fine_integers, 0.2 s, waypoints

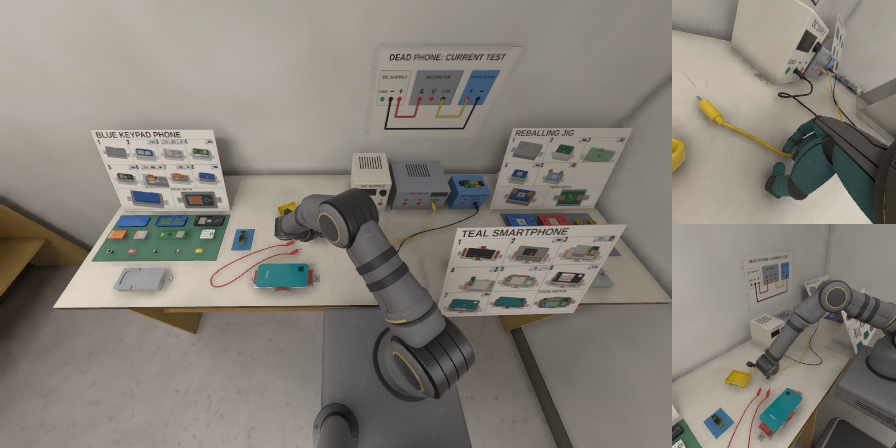R 474 213 -3, 25 6 -97, 23 -97 0, 8, tips 14 24 89, 15 54 89, 5 36 60. Base. Camera 12 159 736, 57 0 -82, 0 -100 0
47400,21299,-316,-30645,-3602,-3981,847,1412,2398,8892,1497,5360,8941,532,3649,6009,0,0,0

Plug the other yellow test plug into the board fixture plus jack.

47409,21291,-306,-30647,-3601,-3988,1485,1411,2063,8978,1449,5900,9157,531,3665,6227,5,-17,2
